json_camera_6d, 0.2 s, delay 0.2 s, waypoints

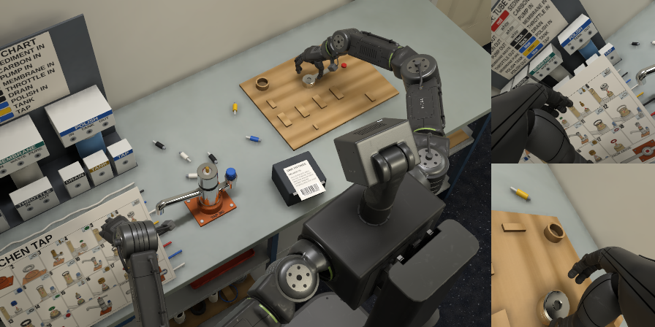R 203 -290 2025, 0 56 83, -90 -37 24, 54, tips 13 6 104, 20 72 105, 6 73 105, -8 34 56, -18 33 50. L -266 177 1434, 0 55 83, 65 64 -42, 81, tips 13 10 103, 18 -89 104, 3 -90 105, -11 -90 102, -24 -88 86. Base. Camera 1597, 1 -55 -83
{"right": {"position": [0.203, -0.290, 2.025], "rotation": [-0.440, 0.744, -0.502, -0.898, -0.368, 0.242], "gripper": 0.054, "thumb": [0.013, 0.006, 0.104], "index": [0.020, 0.072, 0.105], "middle": [0.006, 0.073, 0.105], "ring": [-0.008, 0.034, 0.056], "little": [-0.018, 0.033, 0.050]}, "left": {"position": [-0.266, 0.177, 1.434], "rotation": [0.762, -0.538, 0.359, 0.647, 0.637, -0.419], "gripper": 0.081, "thumb": [0.013, 0.010, 0.103], "index": [0.018, -0.089, 0.104], "middle": [0.003, -0.090, 0.105], "ring": [-0.011, -0.090, 0.102], "little": [-0.024, -0.088, 0.086]}, "base": [0.000, 0.000, 0.000]}

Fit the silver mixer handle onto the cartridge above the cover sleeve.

{"right": {"position": [0.206, -0.286, 2.041], "rotation": [-0.453, 0.744, -0.492, -0.892, -0.380, 0.247], "gripper": 0.054, "thumb": [0.013, 0.006, 0.104], "index": [0.020, 0.072, 0.105], "middle": [0.006, 0.073, 0.105], "ring": [-0.009, 0.033, 0.055], "little": [-0.018, 0.032, 0.050]}, "left": {"position": [-0.267, 0.178, 1.434], "rotation": [0.762, -0.539, 0.359, 0.647, 0.637, -0.418], "gripper": 0.081, "thumb": [0.013, 0.010, 0.103], "index": [0.018, -0.089, 0.104], "middle": [0.003, -0.090, 0.105], "ring": [-0.011, -0.090, 0.102], "little": [-0.024, -0.088, 0.086]}, "base": [0.000, 0.001, 0.000]}
